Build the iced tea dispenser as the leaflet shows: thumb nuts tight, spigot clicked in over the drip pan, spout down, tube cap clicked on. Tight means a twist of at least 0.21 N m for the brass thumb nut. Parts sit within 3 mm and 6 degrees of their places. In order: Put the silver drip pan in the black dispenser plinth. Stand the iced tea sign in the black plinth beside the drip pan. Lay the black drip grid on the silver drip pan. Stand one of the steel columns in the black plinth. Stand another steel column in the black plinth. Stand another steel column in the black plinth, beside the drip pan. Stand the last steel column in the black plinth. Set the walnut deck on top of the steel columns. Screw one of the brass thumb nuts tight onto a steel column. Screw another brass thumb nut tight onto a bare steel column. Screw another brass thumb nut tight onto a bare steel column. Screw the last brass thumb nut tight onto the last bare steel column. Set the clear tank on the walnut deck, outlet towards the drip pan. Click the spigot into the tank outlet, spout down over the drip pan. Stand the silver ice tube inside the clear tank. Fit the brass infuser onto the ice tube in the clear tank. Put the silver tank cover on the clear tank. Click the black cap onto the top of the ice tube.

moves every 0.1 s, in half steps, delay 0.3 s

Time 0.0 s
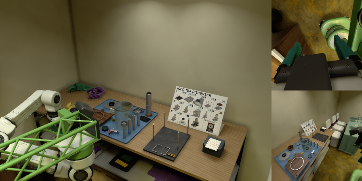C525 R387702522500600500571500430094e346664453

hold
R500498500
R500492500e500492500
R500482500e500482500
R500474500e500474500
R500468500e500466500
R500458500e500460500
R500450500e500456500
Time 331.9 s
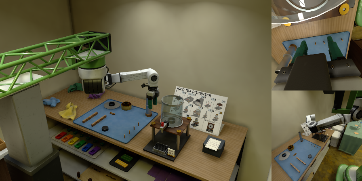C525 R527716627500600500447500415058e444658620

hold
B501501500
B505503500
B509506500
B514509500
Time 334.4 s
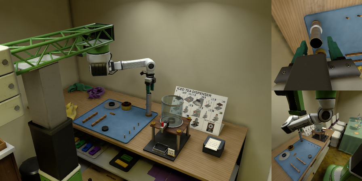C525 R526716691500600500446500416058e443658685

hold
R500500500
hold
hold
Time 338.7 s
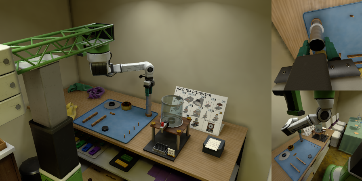C525 R523723693500600500447500415044e441663685

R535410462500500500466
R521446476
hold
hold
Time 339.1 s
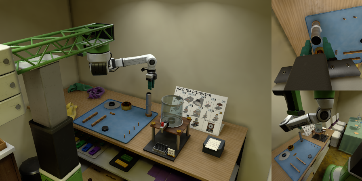C525 R529705687500600500447500415034e445654688

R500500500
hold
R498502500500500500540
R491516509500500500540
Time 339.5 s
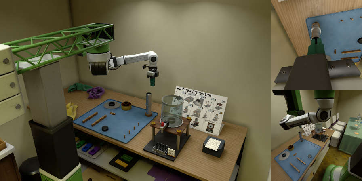C525 R531700686500600500447500415000e449651689

R482536518500500500540
R472556529500500500540
R470564533500500500540
R475552527500500500540
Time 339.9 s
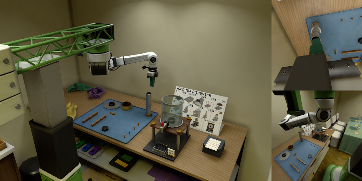C525 R529703687500600500447500415000e448651688

R484532516500500500540
R491516509500500500537
R495508505
R498504502
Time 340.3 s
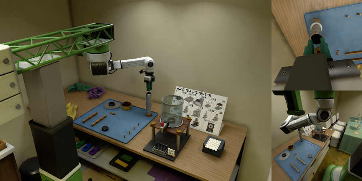C525 R524715693500600500447500415030e441658687

R500502500
hold
hold
hold
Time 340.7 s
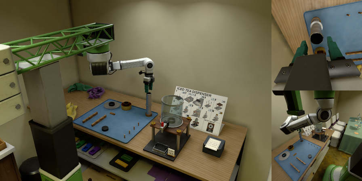C525 R523716693500600500447500415058e441659686

R500514500
R500530498
R500544498e501516494
R500548500e501516494
R500542500
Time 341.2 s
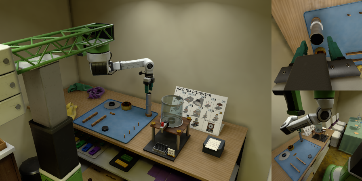C525 R523718693500600500447500415058e441659686

R500532498
R500516498
hold
hold
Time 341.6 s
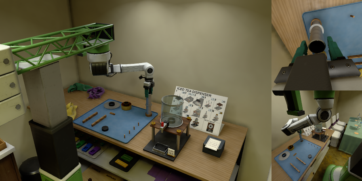C525 R523727693500600500447499415058e441663685

R500498500502500500460
R500500500502500500460
R500500500500500500460
hold
R500498500500500500460
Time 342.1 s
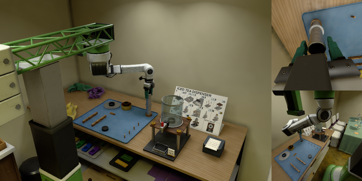C525 R523728693500600500447500415058e441664684

R500498500500500500460
R500498500500500500490
R500498500500500500490
R498498500500500500490
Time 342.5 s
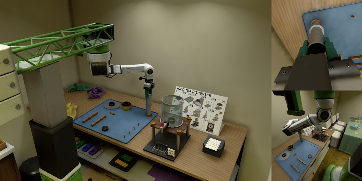C525 R523729693500600500447500415044e441664684

hold
hold
hold
hold
hold
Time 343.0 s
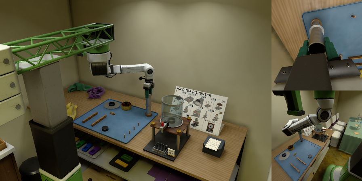C525 R523729693500600500447500415044e441664684

R500482498
R500462498
R500436500
R500416498
R500402480e500454516
R501398458e502450516
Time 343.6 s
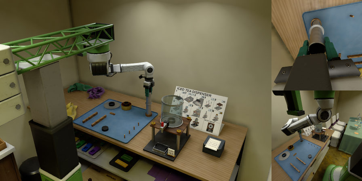C525 R523724693500600500447500415044e441663685

R501398442
R502398438e508444515
R502400436e516424516
R502402434e516406516
